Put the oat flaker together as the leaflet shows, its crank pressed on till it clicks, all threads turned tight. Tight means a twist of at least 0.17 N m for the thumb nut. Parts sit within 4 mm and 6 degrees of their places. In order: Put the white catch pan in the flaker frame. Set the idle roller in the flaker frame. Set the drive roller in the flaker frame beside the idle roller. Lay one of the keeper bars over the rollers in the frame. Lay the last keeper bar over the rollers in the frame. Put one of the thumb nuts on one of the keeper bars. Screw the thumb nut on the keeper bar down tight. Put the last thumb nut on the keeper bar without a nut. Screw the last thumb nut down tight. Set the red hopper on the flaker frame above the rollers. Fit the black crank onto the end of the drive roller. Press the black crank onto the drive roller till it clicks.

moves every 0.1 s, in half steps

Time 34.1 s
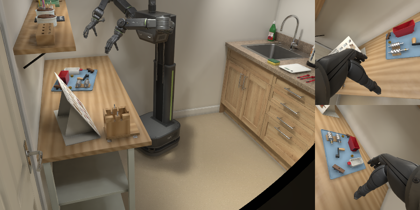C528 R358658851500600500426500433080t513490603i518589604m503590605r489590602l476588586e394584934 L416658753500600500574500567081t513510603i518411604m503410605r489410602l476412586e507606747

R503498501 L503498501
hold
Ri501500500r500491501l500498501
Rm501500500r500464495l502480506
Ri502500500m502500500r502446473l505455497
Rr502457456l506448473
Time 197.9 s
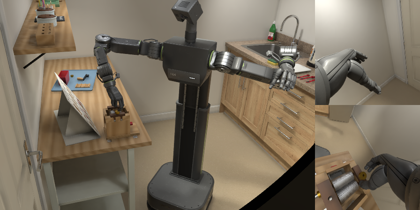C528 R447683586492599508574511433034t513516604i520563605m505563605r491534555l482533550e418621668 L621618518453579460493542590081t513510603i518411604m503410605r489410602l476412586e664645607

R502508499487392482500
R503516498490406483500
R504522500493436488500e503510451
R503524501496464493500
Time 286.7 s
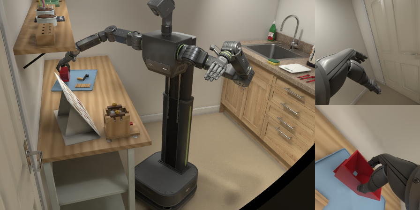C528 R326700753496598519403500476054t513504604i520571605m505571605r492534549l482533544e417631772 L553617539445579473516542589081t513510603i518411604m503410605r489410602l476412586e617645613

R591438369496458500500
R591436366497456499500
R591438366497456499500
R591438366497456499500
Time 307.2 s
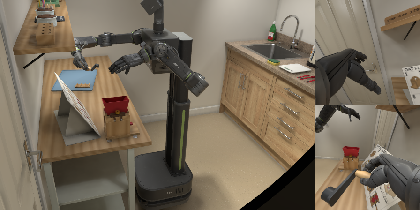C528 R391661668558579482495482402017t514522604i520552606m506552605r491536547l482536543e405641763 L457618550439579507562542566081t513510603i518411604m503410605r489410602l476412586e550645582

B495568499
B495567499
B495565499
B495563499
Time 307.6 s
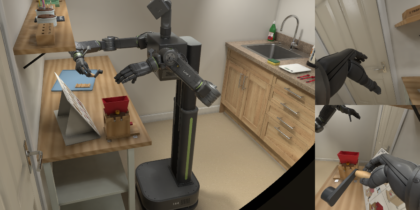C528 R401661643558579482494482402017t514522604i520552606m506552605r491536547l482536543e416641737 L467618524439579507562542566081t513510603i518411604m503410605r489410602l476412586e560645556

B495560499
B495558499
B495556499
B496553499
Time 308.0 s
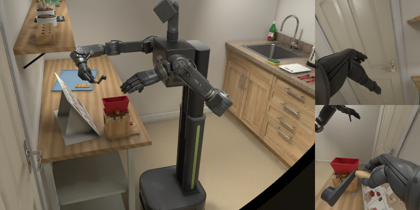C528 R410661621558579482494482402017t514522604i520552606m506552605r491536547l482536543e425641714 L476618502439579508562542566081t513510603i518411604m503410605r489410602l476412586e569645533

B496549499
B496546499
B496543499
B497539499
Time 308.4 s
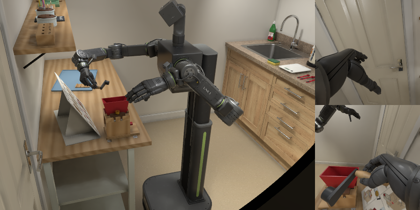C528 R417661603558579482494482402017t514522604i520552606m506552605r491536547l482536543e433641696 L482618484439579508562542566081t513510603i518411604m503410605r489410602l476412586e576645514

B498534500
B498529500
B498525500
B498521499
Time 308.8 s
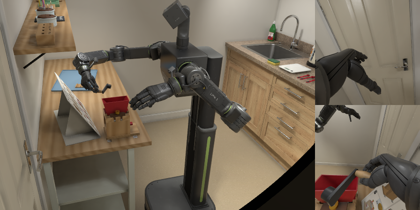C528 R421661592558579482494482402017t514522604i520552606m506552605r491536547l482536543e437641684 L486618473439579508562542566081t513510603i518411604m503410605r489410602l476412586e580645502

B499517499
Rt503525490m499491496 B499512500
B499507500
hold
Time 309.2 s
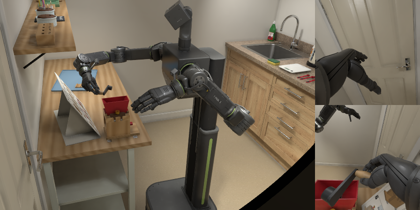C528 R422661588558579482494482402017t514523604i520552606m505553605r491536547l482536543e439641679 L488618469439579508562542566081t513510603i518411604m503410605r489410602l476412586e582645497

hold
hold
hold
hold
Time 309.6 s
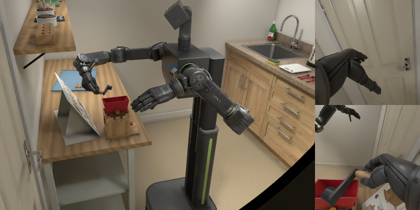C528 R422661589558579481494482402017t514523604i520552606m505553605r491536547l482536543e440641679 L488617470439579508562542566081t513510603i518411604m503410605r489410602l476412586e582645497

hold
hold
hold
R497496514502504499500
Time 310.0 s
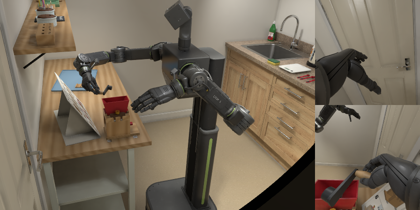C528 R422661588558579481494482402017t514523604i520552606m505553605r491536547l482536543e440641679 L488618469439579508562542566081t513510603i518411604m503410605r489410602l476412586e582645497

R492494526504508500500
R488500552514520501500
R484510580523534500500
R483530607536550497500
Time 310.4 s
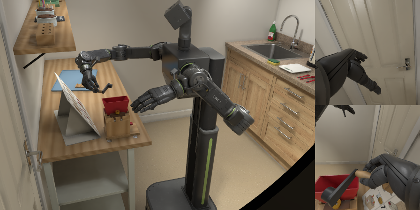C528 R420662596556581481482490402017t514523604i520553606m505553605r491536547l482536543e441640685 L488618469439579508562542566081t513510603i518411604m503410605r489410602l476412586e582645497

R485544620544562492500
R489560620551566483500e544472598
R494574609551568476500e539474579
R501588593551568469500
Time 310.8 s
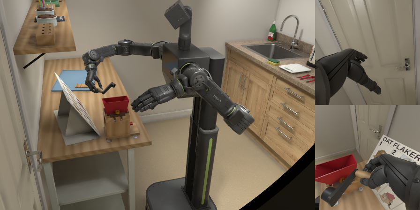C528 R418672615557580482449518416017t514523604i520553606m505553605r491536547l482536543e448636701 L488617470439579508562542566081t513510603i518411604m503410605r489410602l476412586e582645497

R505598581548570463500
R513610570544568457500
R519620561539568453500
R528634553531568448500
